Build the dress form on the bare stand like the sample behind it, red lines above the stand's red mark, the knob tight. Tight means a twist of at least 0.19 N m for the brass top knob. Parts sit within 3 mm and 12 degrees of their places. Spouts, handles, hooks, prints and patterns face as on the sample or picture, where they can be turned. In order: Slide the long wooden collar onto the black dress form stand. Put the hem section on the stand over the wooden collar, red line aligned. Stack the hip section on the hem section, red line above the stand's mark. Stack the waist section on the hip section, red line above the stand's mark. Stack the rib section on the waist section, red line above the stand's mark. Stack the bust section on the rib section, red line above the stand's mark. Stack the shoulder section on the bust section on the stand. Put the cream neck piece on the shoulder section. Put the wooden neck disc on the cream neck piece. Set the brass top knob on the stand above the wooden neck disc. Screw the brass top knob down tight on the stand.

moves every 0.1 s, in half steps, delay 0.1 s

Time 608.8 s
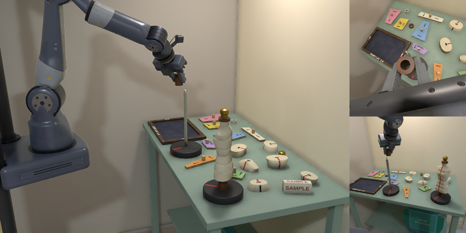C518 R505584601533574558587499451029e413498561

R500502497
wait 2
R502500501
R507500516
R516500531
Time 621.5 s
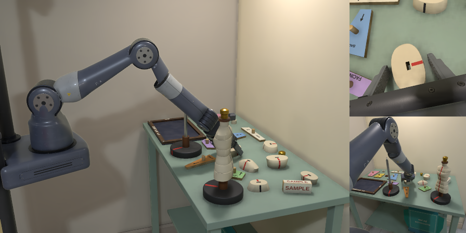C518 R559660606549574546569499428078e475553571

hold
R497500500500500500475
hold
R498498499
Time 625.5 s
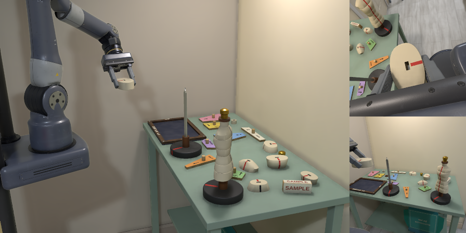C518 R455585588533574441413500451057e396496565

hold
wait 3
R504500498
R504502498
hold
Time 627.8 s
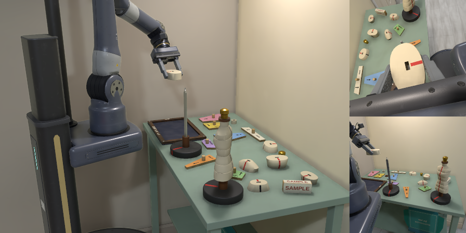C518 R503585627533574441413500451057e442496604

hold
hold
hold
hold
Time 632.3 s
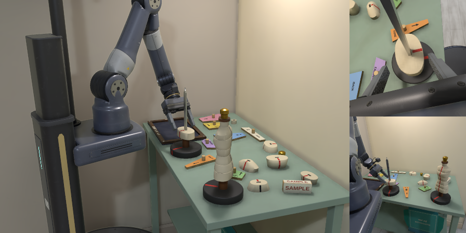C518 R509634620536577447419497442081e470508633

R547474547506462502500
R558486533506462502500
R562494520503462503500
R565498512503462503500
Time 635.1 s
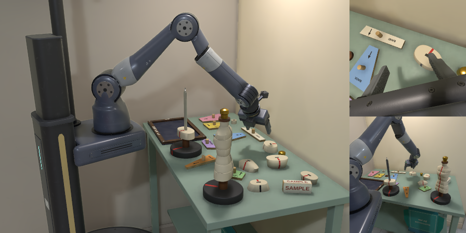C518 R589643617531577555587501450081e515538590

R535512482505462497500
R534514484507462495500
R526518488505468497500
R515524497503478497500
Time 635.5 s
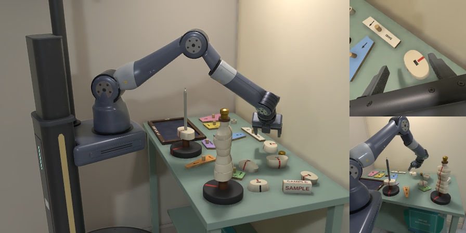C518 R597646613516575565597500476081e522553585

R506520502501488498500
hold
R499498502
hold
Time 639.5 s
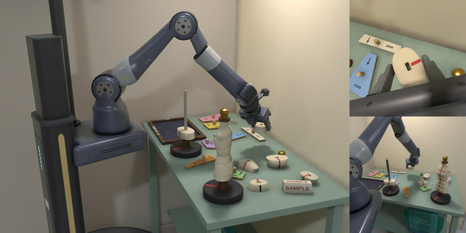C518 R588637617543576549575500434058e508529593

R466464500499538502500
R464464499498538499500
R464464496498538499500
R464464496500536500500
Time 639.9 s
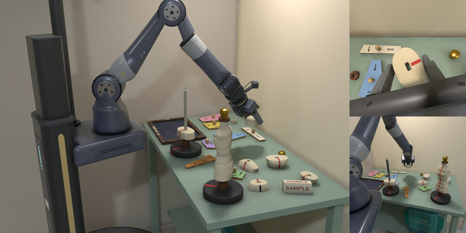C518 R580629617556576534553499415058e498518597

R463462498500536500500
R463464498500538500500
R461462497498538499500
R460462495500538497500
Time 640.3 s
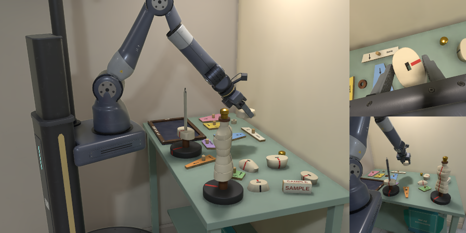C518 R572621616563576517528499404058e486509602

R460462495500538497500
R459462497500538497500
R457462496500538497500
R455462494500536500500
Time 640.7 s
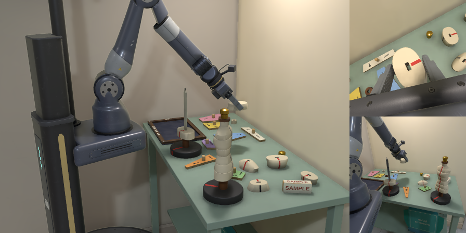C518 R563613615568574498499499400058e474503606

R455460494500536500500
R453460495500538497500
R453458495500538497500
R451456493500538500500
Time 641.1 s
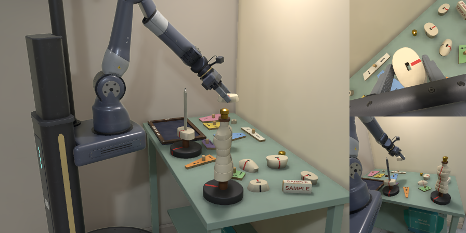C518 R553604614566573480471499404058e462499607

R448458494500538500500
R448458494500538500500
R448458494500538500500
R445460494502538501500
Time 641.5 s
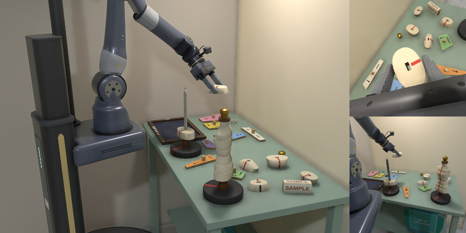C518 R542595613557573462445500416058e453497606

R443460494502538501500
R443462494502538501500
R443468494502538501500
R441474493499538502500
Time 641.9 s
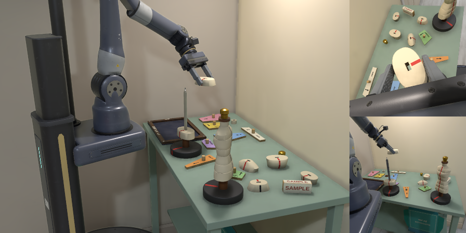C518 R529588611544574449424500435058e446496604

R441480493499538502500
R440492491499538502500
R444504490500536500500
R454512490498532499500
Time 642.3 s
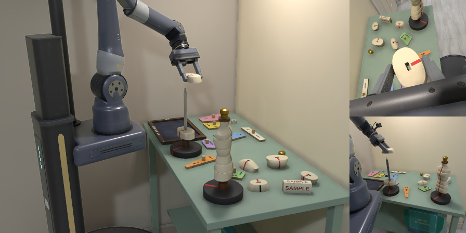C518 R516586610528574439409500459058e444496603

R465512492498524499500
R481508497500512500500
R494502498500504500500
hold
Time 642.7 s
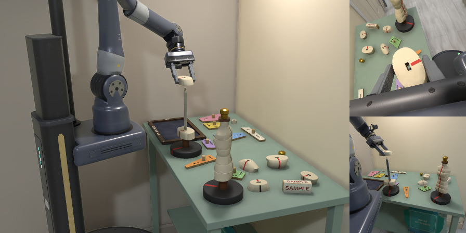C518 R511587609521573435405500469058e445496604

R501500498
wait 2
R501500498
R503502500
hold
R501500498
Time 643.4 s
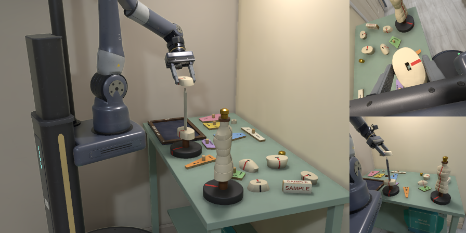C518 R512588609521573435405500469058e446496604

hold
hold
R500512497504502501500
R501524498506504502500
R501530498
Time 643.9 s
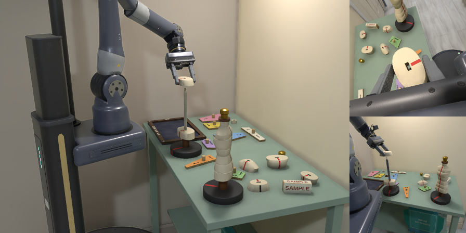C518 R512590608520575436405500470058e447496605

R500528500502500501500
R498526499
R498530499
R500544500
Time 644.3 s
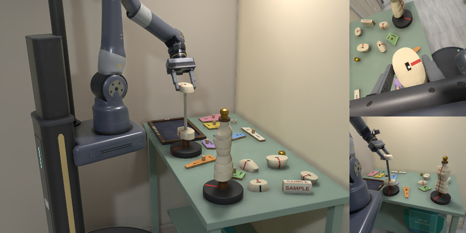C518 R512596608519575437404499470058e450497608

R500560500
R500578500
R500590500
R500598500
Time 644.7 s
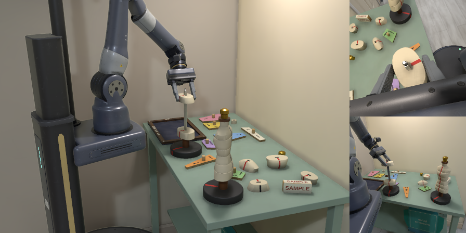C518 R512610608519575437404499471058e462501616

R500598500
R500590500
R498576499
R498554499503500500500
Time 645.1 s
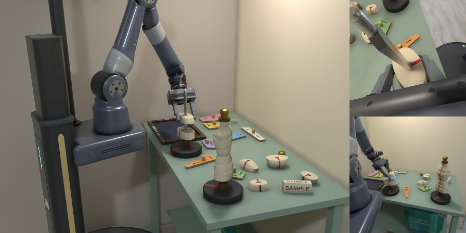C518 R512630609519575437404499470058e477510627

R498532499
R500514500
R497508500
hold
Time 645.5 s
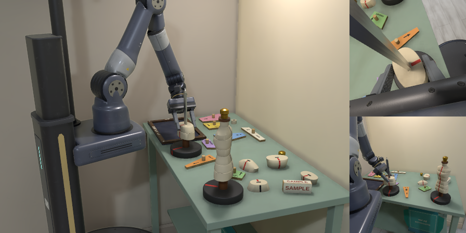C518 R512636609519575437404500470058e480512630

hold
R498508499502500501531
hold
hold
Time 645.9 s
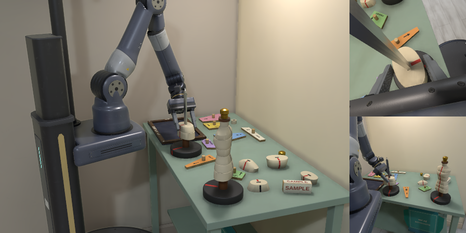C518 R512637609519576437405500470071e480512630

hold
hold
hold
R497492510
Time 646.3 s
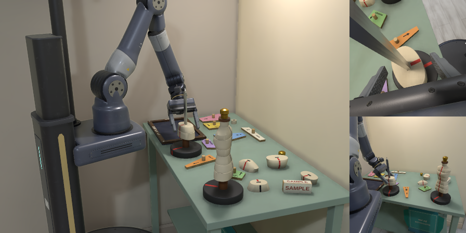C518 R512637609519576438405500470089e480512630

R491480526500502500500
R494462545499506502500
R508444556500510503500
R536444553504514501500
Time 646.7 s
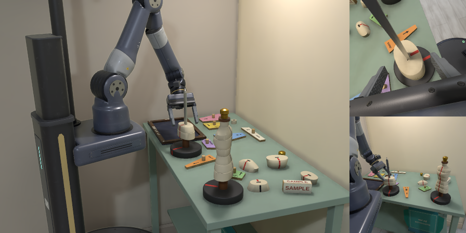C518 R512629618516576437403499474089e474509630

R567460538506516499500
R587478507504514498500
R593494473504508498500
R583506441501504498500
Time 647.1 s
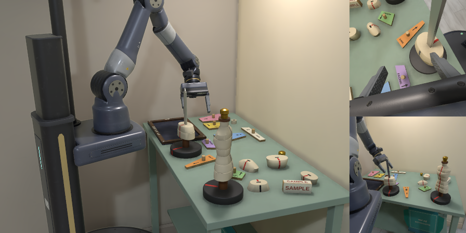C518 R528623620510578438401500484089e480511627

R568512421
R557516409
R551518404500496500500
R545520402499496502500
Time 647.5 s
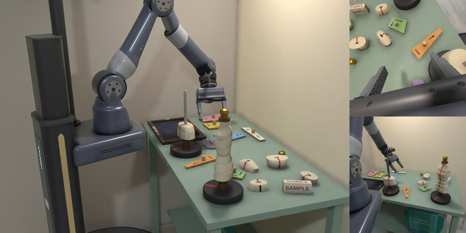C518 R542626602510578438401500484089e489514619

R540522401
R540524398500496500500
R539524400
R538524401500496500500
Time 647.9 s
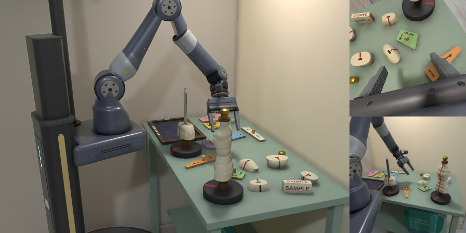C518 R551631581510578438402499482089e497518609

R538526404500496500500
R538526401501496498500
R536526400501494498500
R535526402
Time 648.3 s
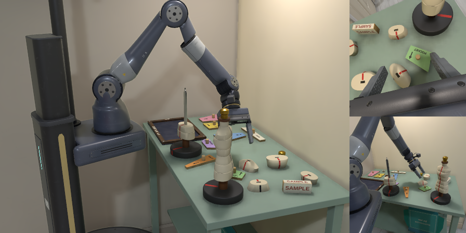C518 R560637560512579439402499479089e503523597

R536528403500494500500
R535532407498494499500
R531536412500494497500
R523538431
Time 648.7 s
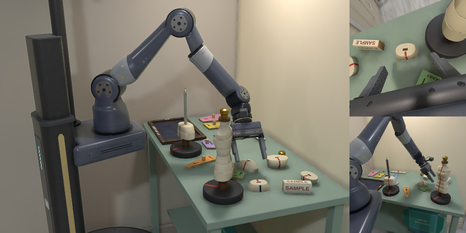C518 R568644540514579440403499476089e509531585

R513536456500496500500
R505526481
R502510494
R498502499
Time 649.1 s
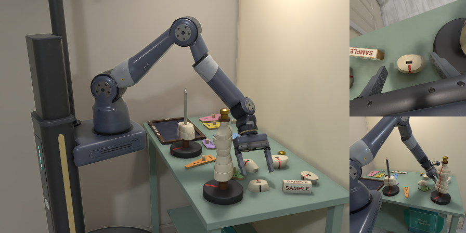C518 R570649534515579440403499474089e512536581

hold
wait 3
R496496502
hold
hold
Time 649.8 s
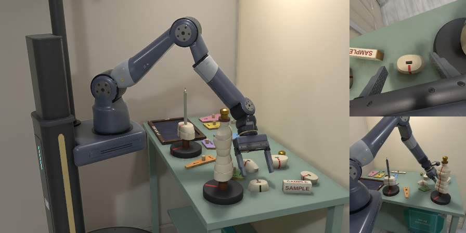C518 R569649534515579440403499474089e512536581

hold
R500514497
R502530491
R501540486
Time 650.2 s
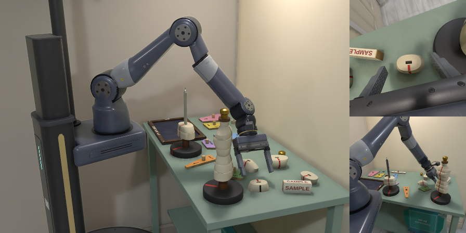C518 R569651534515579440403499474089e513538580

R501540486
R502534488
R501524493
R501512496
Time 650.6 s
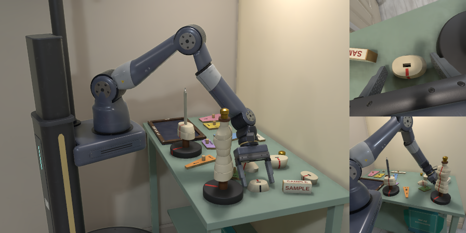C518 R570659531515579440403499474089e516544577

hold
hold
R500500500500500500481
hold
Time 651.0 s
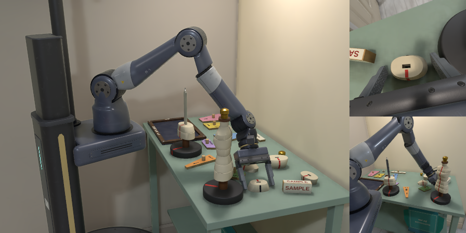C518 R570660531516579440403500474089e516544577

hold
hold
hold
hold
R497488500500500500494
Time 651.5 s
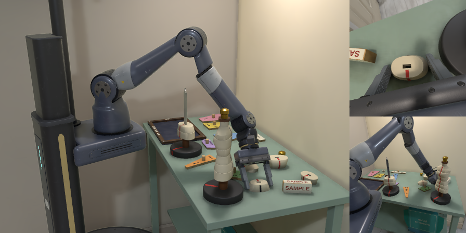C518 R571660531516579440403500474074e516544577

R497466500
R495444512498490499500
R490434531498478499500
R483434543500468500500
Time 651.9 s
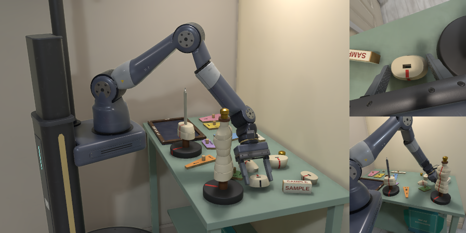C518 R570652532519578441405500469074e511535580

R477444546500466500500
R472450547500464500500
R470454545502464501500
R470456545502464501500
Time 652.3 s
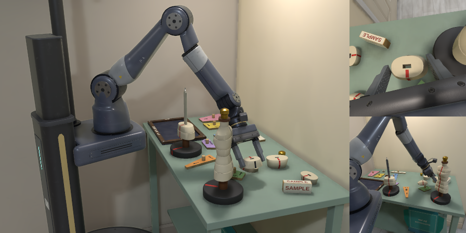C518 R565640542534578448416500445074e500522584

R470458545502464501500
R469456544503464500500
R467456543501464498500
R467456546501464498500
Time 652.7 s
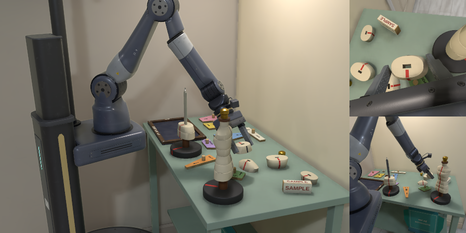C518 R558631552546579460434500425074e488511586

R467456546500462500500
R466454547500462500500
R466454547501464498500
R466456547500464497500
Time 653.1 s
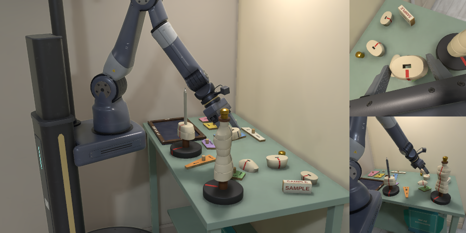C518 R551621562556579474458500409074e473503589

R465454549500462497500
R464452550500464497500
R464450550501464498500
R462448552501464498500
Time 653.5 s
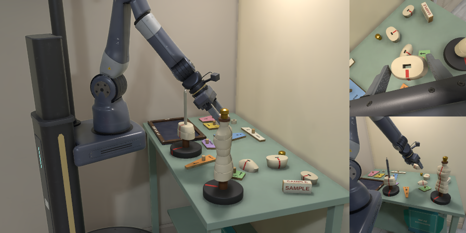C518 R543611573563577490484501401074e456498593

R461448553501464498500
R463446555501464498500
R458444556501462498500
R457442558501462498500
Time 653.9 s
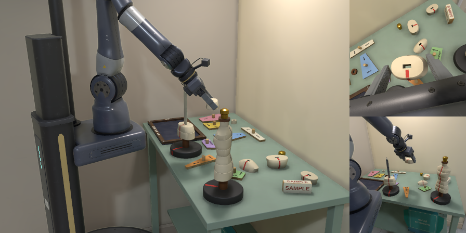C518 R534600585564576508511501401074e438496599

R456444560501464498500
R453448563502464501500
R452454564502462501500
R449468564499462502500
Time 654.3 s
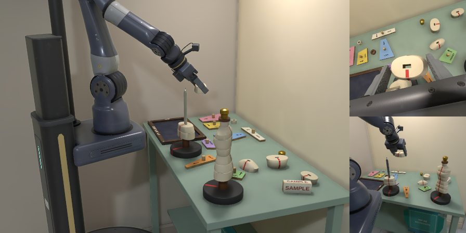C518 R524589598559576526538502407074e420498604

R449488562497464503500
R455502554496468505500
R465512539497474503500
R478512523496482502500
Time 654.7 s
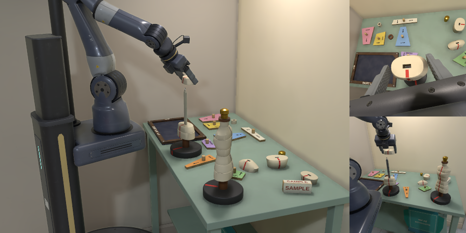C518 R513587610550578537559500419073e413500605

R491506511
hold
hold
hold
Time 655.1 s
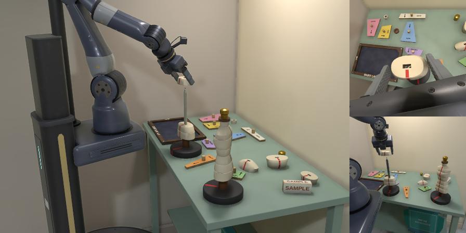C518 R511588612547579539564499423073e412500604

hold
R504502498
hold
hold
hold
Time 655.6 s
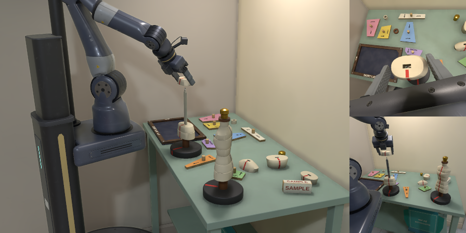C518 R511588612547579539564499423073e413500604

R501512498
R501522498
R502526501
R500526500
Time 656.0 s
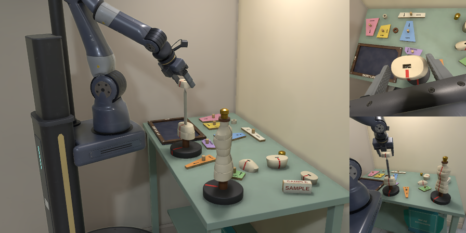C518 R512592612547579539564499423073e416499603

R500526500
R501526498
R501534498
R500544500
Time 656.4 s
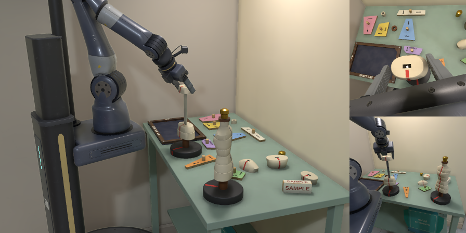C518 R512598612547579539564500423073e422497602

R500554500
R501562498
R503558500500498500500
R502552501
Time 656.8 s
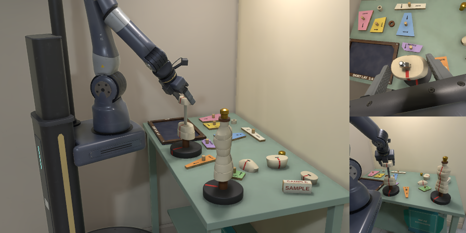C518 R512611612547579539564500423073e436496599

R500548500
R501546498
R501544498
R501542498
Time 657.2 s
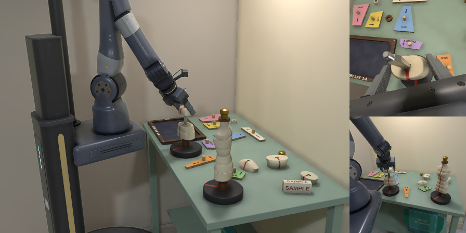C518 R512621612547579539565500424073e452497596

R500540500
R500540500
R500534500
R501524498
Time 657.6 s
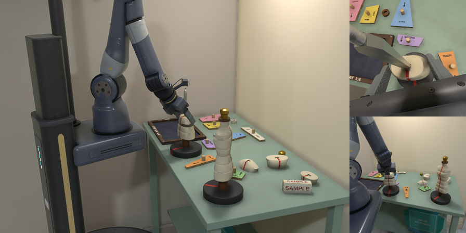C518 R512629612547579539564500424073e466500592

R501512498
hold
hold
R501504498500502500518
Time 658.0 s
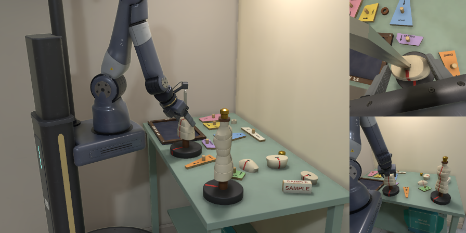C518 R512630612548578540565500424073e469501592

hold
hold
R501504498499500502500
hold
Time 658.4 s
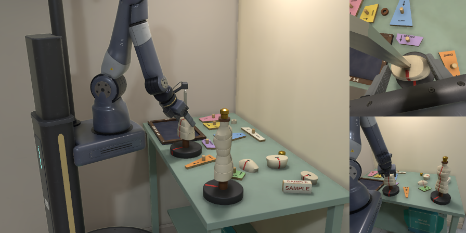C518 R512630612548578540564500423073e469501592

hold
hold
hold
R497496500
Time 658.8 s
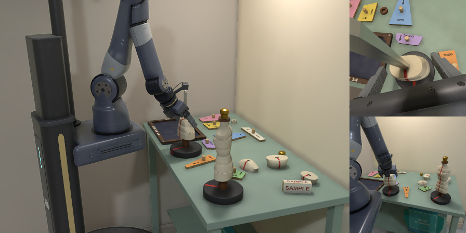C518 R512630612548579539564500423091e469502592

R491490492500498503500
R483482480502498504500
R487474466
R495468452503502500500
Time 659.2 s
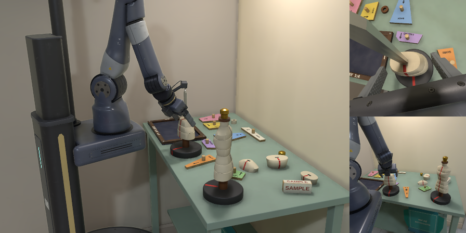C518 R509627608546579541565501424091e462499591

R511466434501508498500
R525466417500516497500
R543476411497526497500
R559490416496532499500
